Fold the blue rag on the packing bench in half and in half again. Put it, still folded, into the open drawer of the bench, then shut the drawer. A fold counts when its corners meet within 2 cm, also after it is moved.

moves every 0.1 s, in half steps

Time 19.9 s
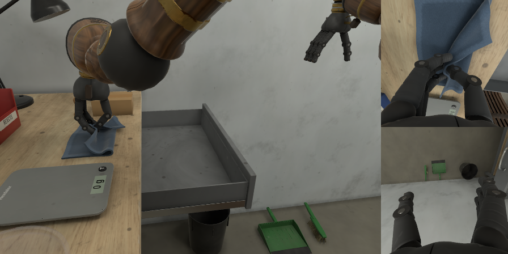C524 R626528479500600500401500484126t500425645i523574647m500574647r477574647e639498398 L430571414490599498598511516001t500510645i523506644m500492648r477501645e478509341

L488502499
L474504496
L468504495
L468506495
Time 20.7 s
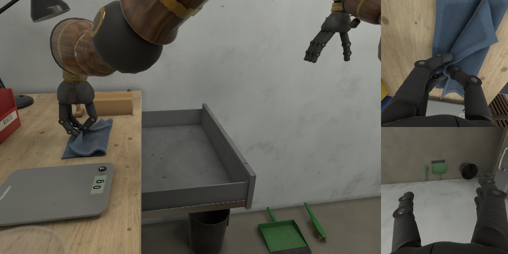C524 R626528479500600500401500484126t500425645i523574647m500574647r477574647e639498398 L419573412490599498598510516001t500510645i523506644m500492648r477501645e476504345

hold
hold
hold
hold
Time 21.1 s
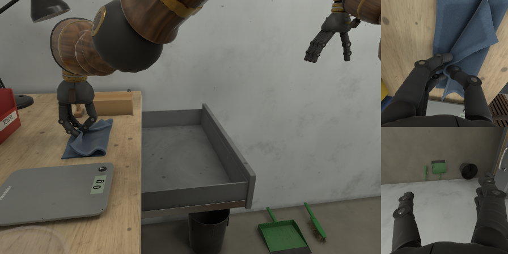C524 R626528479500600500401500484126t500425645i523574647m500574647r477574647e639498398 L419573412490599498598510516001t500510645i523506644m500492648r477501645e476504345

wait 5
Li500497500r500497500
hold
hold
Li500497500r500497500
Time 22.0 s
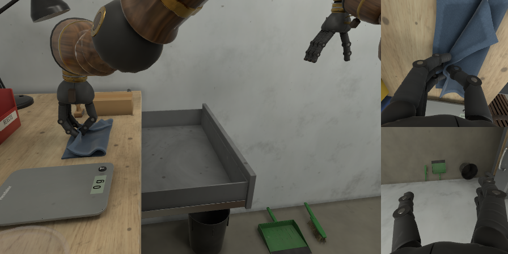C524 R626528479500600500401500484126t500425645i523574647m500574647r477574647e639498398 L419573412490599498598510516001t500510645i523503644m500492648r477499645e476504345

Li500497500r500497500
Li500497500r500497500
Li500497500r500497500
Li500497500r500497500
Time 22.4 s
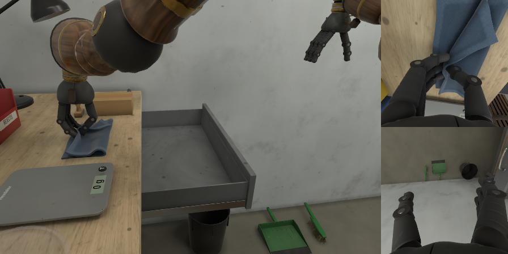C524 R626528479500600500401500484126t500425645i523574647m500574647r477574647e639498398 L419573412490599498598510516001t500510645i523500644m500492648r477495645e476504345

Li500497500r500497500
Li500497500r500497500
Li500497500r500497500
Li500497500r500496500
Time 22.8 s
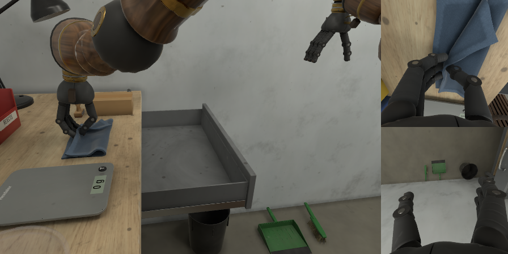C524 R626528479500600500401500484126t500425645i523574647m500574647r477574647e639498398 L419573412490599498598510516001t500510645i523497643m500492648r477492645e476504345

Li500496501r500496501
L499498498500498500500i500496501r500496501
L499500498500486500500i500496501r500495501
L500502500502474500500i500496501
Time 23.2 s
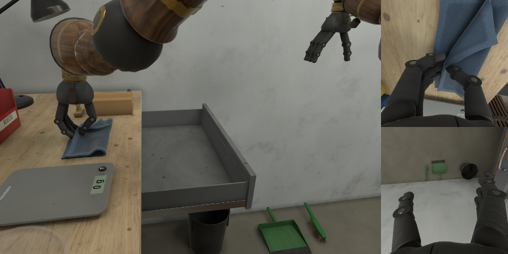C524 R626528479500600500401500484126t500425645i523574647m500574647r477574647e639498398 L419573412490599497597510523001t500510645i523492644m500492648r477487646e476504345

L500502500502468500500i500496501r500496501
L500500500502468500500i500496501r500496501
L500500500502468500500i500496501r500496501
L500502498502468500500i500496500r500496500
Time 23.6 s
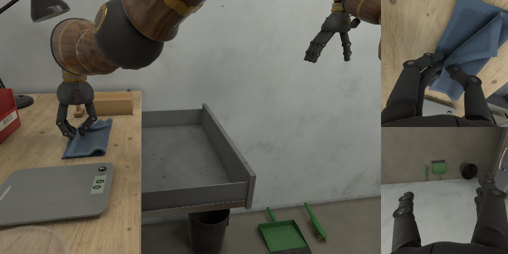C524 R626528479500600500401500484126t500425645i523574647m500574647r477574647e639498398 L419574412490599497588510546000t500510645i523488646m500492648r477482647e476503346

L499502498502468500500i500496500r500496500
L499500498502468500500i500496500r500496500
L500500498502468500500i500495501r500496500
L500502498502468500500i500495501r500496500
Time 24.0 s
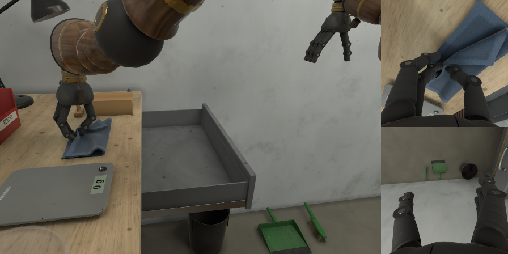C524 R626528479500600500401500484126t500425645i523574647m500574647r477574647e639498398 L419574412491600496574510566000t500509645i523483646m500491648r477478646e476502347

L500502500502468499500i500495501
L500500500500472498500i500495500
L500500500500482500500i500495500
hold
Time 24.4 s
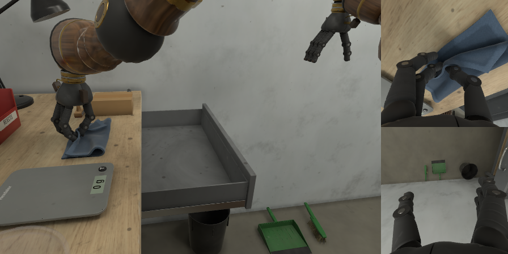C524 R626529479500600500401500484126t500425645i523574647m500574647r477574647e639498398 L419575412492600495562509578000t500509645i523477646m500491648r477476646e476501349

hold
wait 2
L499498496t500507500i500507500m500494498r500507500
L496498491t500522500i500498500m500481497r500499500
L494498490t500534499i500489500m500471496r500489500
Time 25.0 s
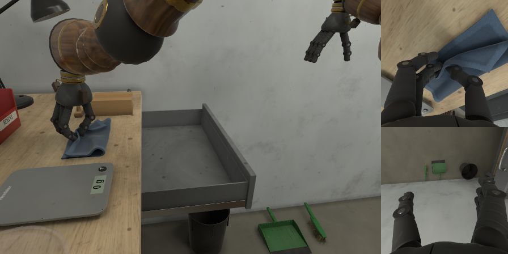C524 R626529479500600500401500484126t500425645i523574647m500574647r477574647e639498398 L419574411492600495562509578004t500511644i523479646m500489647r477478647e476502348

Lt500535499i500479500m500469498r500479500
L500498508505504505500t500522499i500482500m500479500r500482500
L503500521512506511500t500510500m500490501
L504502526513506513500
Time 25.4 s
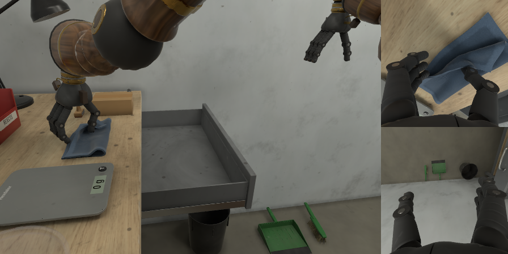C524 R626528479500600500401500484126t500425645i523574647m500574647r477574647e639498398 L418574412489599498563508577068t500544644i523460647m500458646r477460647e476504345

L502502527513508513500m500500501
L498502528513508513500
L494500527514506511500
L490500526514506511500
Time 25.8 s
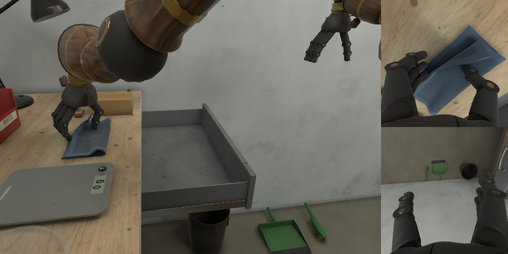C524 R626528479500600500401500484126t500425645i523574647m500574647r477574647e639498398 L418575419479597510567507574071t500545645i523458646m500457647r477458647e478507343

L484500525513508513500
L480500524511508513500t500499500
L477500521512506511500
L472498516512506511500
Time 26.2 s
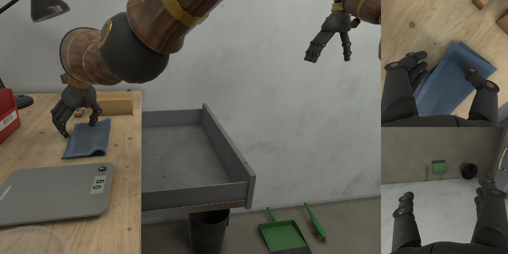C524 R626528479500600500401500484126t500425645i523574647m500574647r477574647e639498398 L413575425471594520570507571070t500545645i523458646m500457647r477458647e478507343

L467498511510506511500
L465498510510504511500
L465498510510504511500
L465500508510506509500
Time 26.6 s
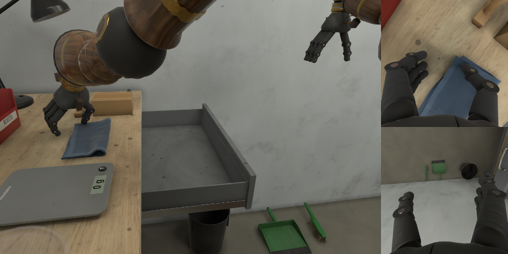C524 R626528479500600500401500484126t500425645i523574647m500574647r477574647e639498398 L407575427466590527572507569070t500545645i523458646m500457647r477458647e477506344

L467496509508506508500
L478482505505502505500
L492466500
L503450495500498500500
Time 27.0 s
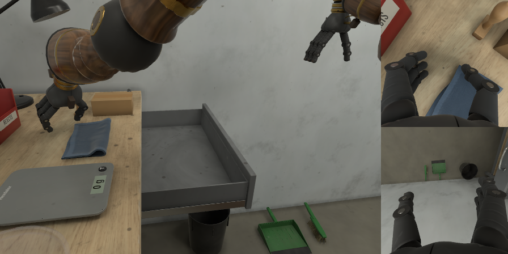C524 R626529479500600500401500484126t500425645i523574647m500574647r477574647e639498398 L401572429462587532573507568070t500545645i523457646m500457647r477458647e475504344

L515444489499494498500
L539452481496488491500
L565466470493480486500
L580476463490476481500
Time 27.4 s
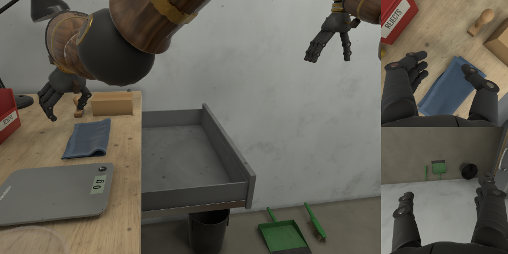C524 R626528478500600500401500484126t500425645i523574647m500574647r477574647e639498398 L407562426464589528569505572070t500545645i523457646m500457647r477458647e474508336

L585480462488474481500
L587480463488474481500
L580482465490474481500
L551488477495484486500
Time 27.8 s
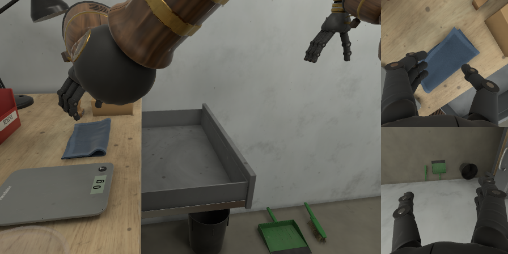C524 R626528479500600500401500484126t500425645i523574647m500574647r477574647e639498399 L427557417473595513552503585070t500545645i523457646m500457647r477458647e475511330

hold
hold
L500500500498500500500
hold
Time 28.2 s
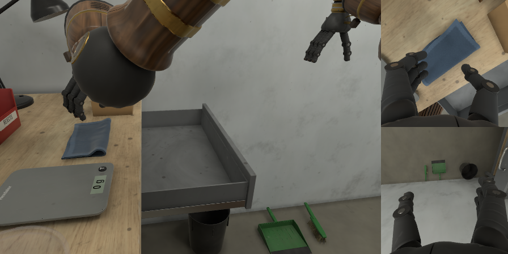C524 R626528478500600500401500484126t500425645i523574647m500574647r477574647e639498398 L429557415475596512550502586070t500545645i523457646m500457647r477458647e475512329

hold
hold
hold
L483520510496492493500
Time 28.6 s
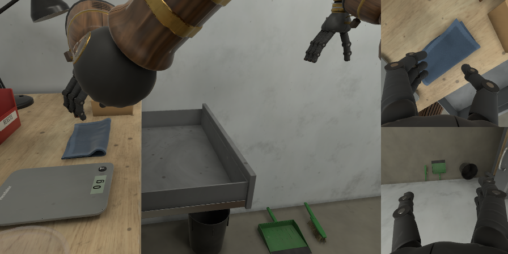C524 R626528478500600500401500484126t500425645i523574647m500574647r477574647e639498398 L429556415475596512550503586070t500545645i523457646m500457647r477458647e475512329

L469540519490484483500
L468554521490482483500
L476558517491486488500
L486556509494492492500
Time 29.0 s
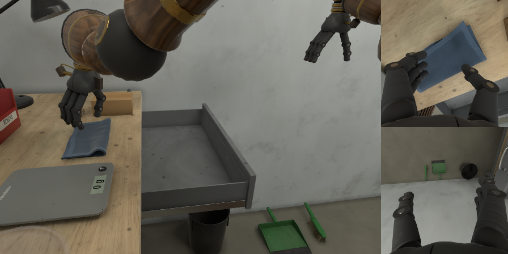C524 R626529479500600500401500484126t500425645i523574647m500574647r477574647e639498398 L423567419486599502541504591070t500545645i523457646m500457647r477458647e478505345

L496548501
L499538496
L500528498
L500516500
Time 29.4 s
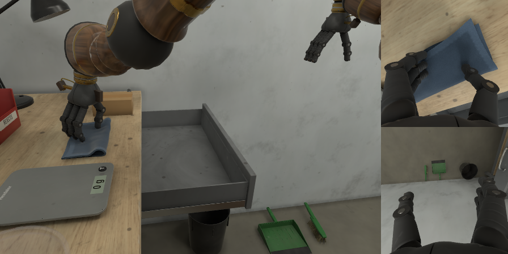C524 R626528478500600500401500484126t500425645i523574647m500574647r477574647e639498398 L423576419487599501540505592070t500545645i523457646m500457647r477458647e479504350

hold
L504504501500510500500
L510504500500526500500
L516504502499534498500
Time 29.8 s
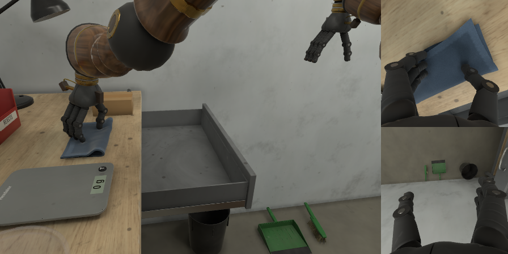C524 R626529479500600500401500484126t500425645i523574647m500574647r477574647e639498398 L424576420487599502548504588069t500544645i523457646m500457647r477457647e480505349

L518504500499536498500t500501501
L518506500499538498500
L518504500500538498500
L518504500499536498500
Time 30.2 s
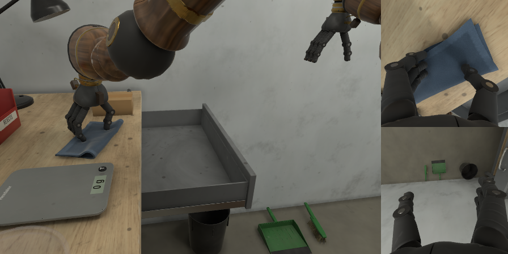C524 R626528478500600500401500484126t500425645i523574647m500574647r477574647e639498398 L427576420489599505569504572070t500544645i523457646m500457647r477457647e480507346

L518506500498536500500
L520506501498538500500t500501500
L521506499499538498500
L521506499499538498500r500501500
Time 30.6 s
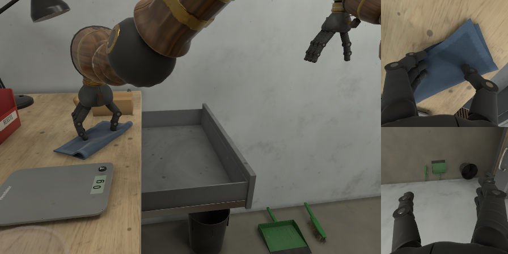C524 R626528478500600500401500484126t500425645i523574647m500574647r477574647e639498398 L431576421491599507586504551069t500544645i523457646m500457647r477457647e480509344

L519506498498538500500
L518506500498536500500m500500499
L518504500499536498500t500502499
L521506499499538498500
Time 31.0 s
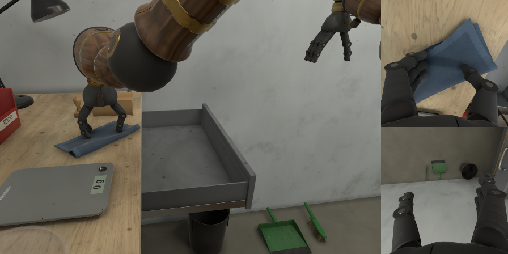C524 R626528478500600500401500484126t500425645i523574647m500574647r477574647e639498398 L435576421494599508597503526069t500544645i523457646m500457646r477457646e481511342

L521506499498538500500t500502500
L521504499498538500500t500502500
L521504499498538500500
L521504499498536500500m500501501
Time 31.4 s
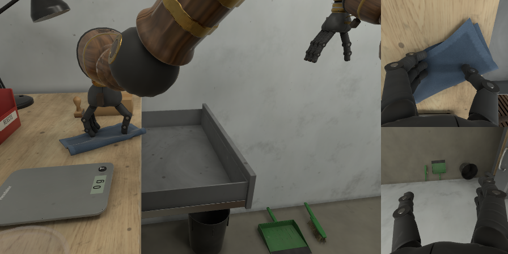C524 R626528478500600500401500484126t500425645i523574647m500574647r477574647e639498398 L438576421496600509600503502070t500545644i523457646m500457646r477457646e482512341

L521504497498536500500t500502501r500502501
L521504497498538500500
L521504497498538500500
L521506497498538500500r500501500
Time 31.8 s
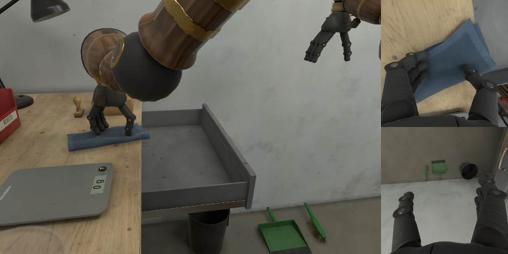C524 R626528478500600500401500484126t500425645i523574647m500574647r477574647e639498398 L443576421499600508596504472070t500545645i523457646m500457647r477458647e483514340

L519506496496536499500t500501500
L515506497498526500500
hold
L502492499t500501500
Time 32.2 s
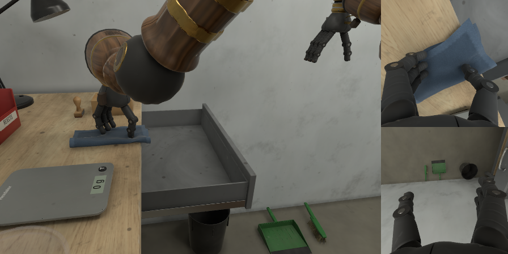C524 R626528478500600500401500484126t500425645i523574647m500574647r477574647e639498398 L446576421500600507589503455070t500545645i523457646m500457647r477458647e484514340

L500474498
L507456497499498504500r500499500
L515446499502492511500t500499500m500499500
L523454499502484519500
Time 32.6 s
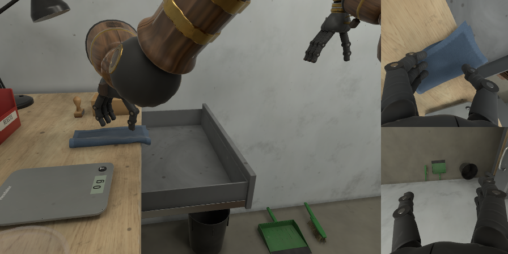C524 R626529479500600500401500484126t500425645i523574647m500574647r477574647e639498399 L447568421496600507590507457070t500545645i523457646m500458647r477458647e483515338

L529472499503478523500
L533486500504476528500
L531492501504476528500
L531492501502476527500
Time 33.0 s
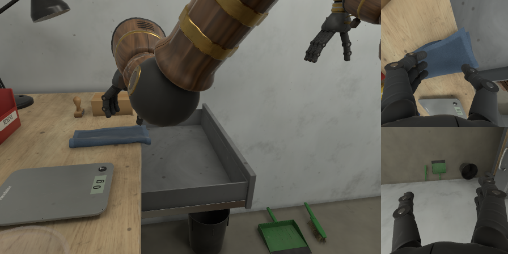C524 R626528478500600500401500484126t500425645i523574647m500574647r477574647e639498398 L453564421476597508593525473070t500545645i523457646m500457647r477457647e490522335

L533492501502476527500
L533494501503476530500
L533494501503476530500
L533494501502476527500
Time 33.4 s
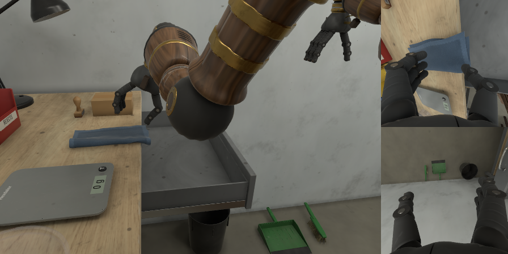C524 R626528479500600500401500484126t500425645i523574647m500574647r477574647e639498398 L460563421455589503589545491070t500545645i523457646m500457647r477457647e504527337

L531494501502476527500
L522494501501484521500
hold
L500500498501498502500
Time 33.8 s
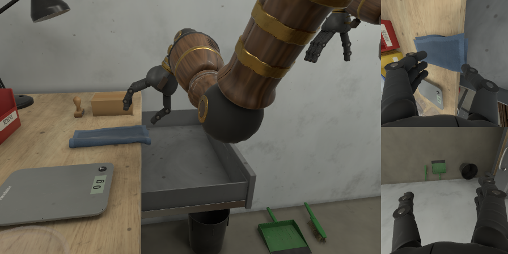C524 R626529479500600500401500484126t500425645i523574647m500574647r477574647e639498398 L464561422443582498582557502070t500545645i523457646m500457647r477457647e514530340

hold
hold
L517512508497496514500t500499500i500502500m500502500r500501500
L534524514496492528500t500490500i500510500m500510500r500510500
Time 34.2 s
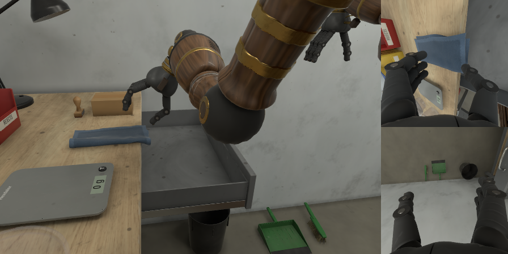C524 R626528478500600500401500484126t500425645i523574647m500574647r477574647e639498398 L464562421442581498581559503070t500545645i523457646m500457647r477457647e516530340

L543530518496490534500t500488500i500512500m500512500r500512500
L541532518496490534500t500488500i500512500m500512500r500512500
L534540514496490534500t500499500i500501500m500501500r500501500
L522546509496490534500t500495499i500503500m500503499r500503499
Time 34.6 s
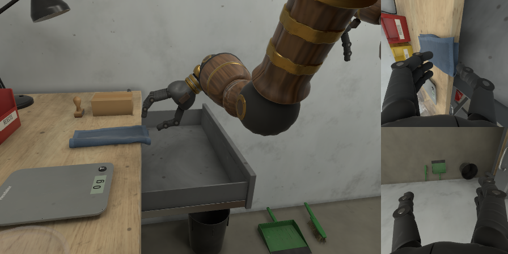C524 R626529479500600500401500484126t500425645i523574647m500574647r477574647e639498398 L472569425424564490564576506048t500534645i523469647m500468647r477469647e531529347

L509548504497492530500t500498500i500501500m500501500r500501500
L498548501498494524500t500494499i500503500m500504500r500504500
L490546498499494520500t500497500i500503500
L473534494498494516500t500497500i500502500m500502500
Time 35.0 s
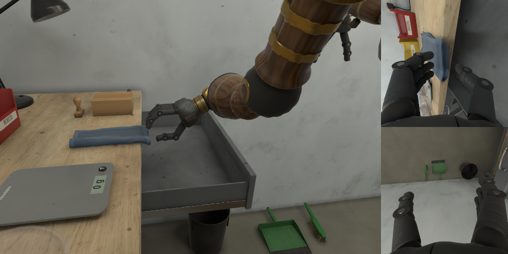C524 R626528479500600500401500484126t500425645i523574647m500574647r477574647e639498398 L473580426412545483544589508042t500531645i523471647m500471647r477471647e533524356

L455522491498496510500t500493498i500504499m500504499r500504499
L455512491t500498500i500501500m500501500r500502500
L465504492t500500501r500501500
L482500496t500502501r500499500
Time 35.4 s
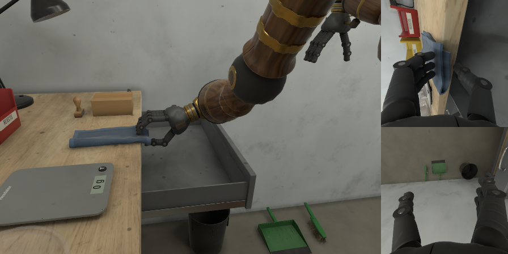C524 R626529479500600500401500484126t500425645i523574647m500574647r477574647e639498398 L464583424411541481540591508037t500528644i523473646m500473646r477473647e528521359

L494498499
hold
hold
L500484498t500496500i500504500m500504500r500504500
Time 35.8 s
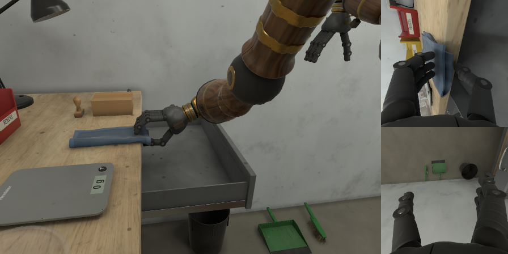C524 R626529479500600500401500484126t500425645i523574647m500574647r477574647e639498398 L463583424411541481540591508039t500529645i523472646m500472647r477472646e527521359

L499470498t500495500i500505500m500505500
L500464498t500495500m500505500r500505500
L500466500t500495500i500505500m500505500r500504500
L500480500t500495500i500505500m500505500r500504500
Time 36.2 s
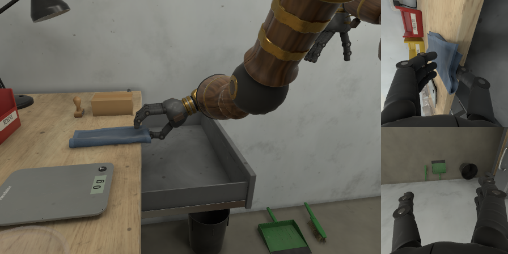C524 R626528478500600500401500484126t500425645i523574647m500574647r477574647e639498398 L463577424411541481540591508030t500524645i523477646m500477647r477477646e528524355

Lt500495500i500505500m500505500r500504500
Lt500495500i500505500m500505500r500504500
Lt500495500i500505500m500505500r500504500
Lt500495500i500505500m500505500r500504500
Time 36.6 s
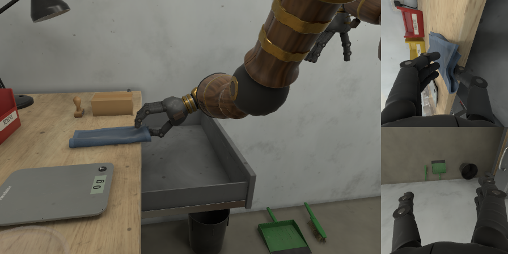C524 R626529479500600500401500484126t500425645i523574647m500574647r477574647e639498398 L463575424411541481540591508019t500520645i523483647m500483647r477482646e528524355

Lt500494500i500505500m500505500r500504500
Lt500494499i500505500m500505500r500504500
Lt500493499i500505500m500505500r500504500
Lt500493499i500505500m500505500r500504500
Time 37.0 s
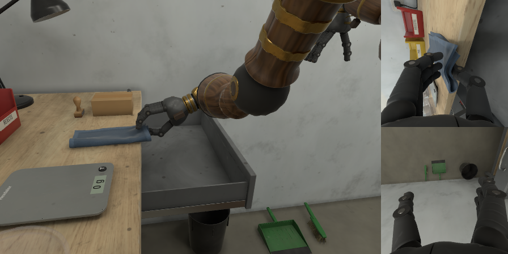C524 R626529479500600500401500484126t500425645i523574647m500574647r477574647e639498398 L463575424411541481540591508009t500516645i523489647m500489647r477486646e528524355

Lt500494500i500505500m500505500r500505500
Lt500495500i500505500m500505500r500505500
Lt500494500i500505500m500506500r500505500
Lt500493499i500505500m500507499r500505500
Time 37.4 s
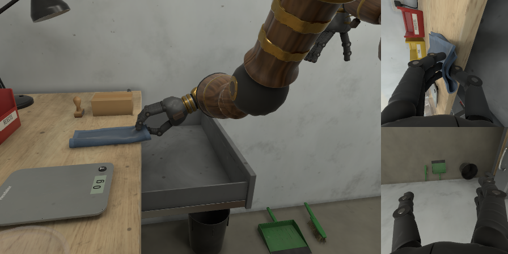C524 R626528479500600500401500484126t500425645i523574647m500574647r477574647e639498398 L463575424411541481540591508004t500512646i523494647m500491648r477492647e528524355

Lt500497499i500505500m500504499r500505500
Li500504500r500505500
Lr500505500
Lt500493497i500501499m500506497r500500499
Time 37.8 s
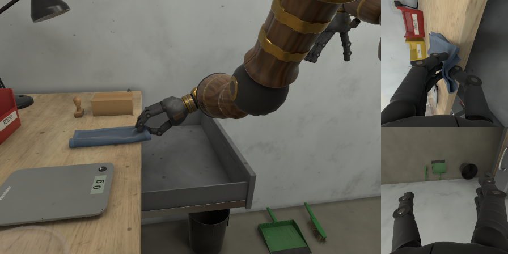C524 R626528479500600500401500484126t500425645i523574647m500574647r477574647e639498398 L463575424411541481540591508004t500513647i523499647m500491648r477497647e528524355

Lt500489496i500503498m500508497r500501499
L500496498500500498500t500485494i500505497m500510496r500503498
L494482499503500488500t500485493m500511496r500504498
L488466497505500479500
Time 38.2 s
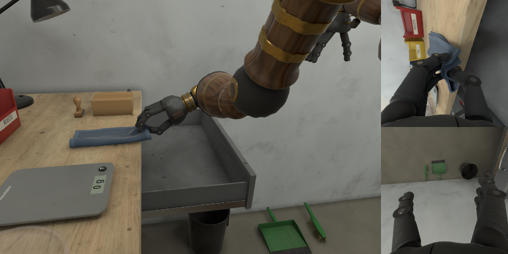C524 R626529479500600500401500484126t500425645i523574647m500574647r477574647e639498398 L463574424412544482543590508002t500510646i523502645m500491648r477499645e527525353

L479462495507500471500
L471466491508500467500
L463472491506500464500
L459480492506500464500
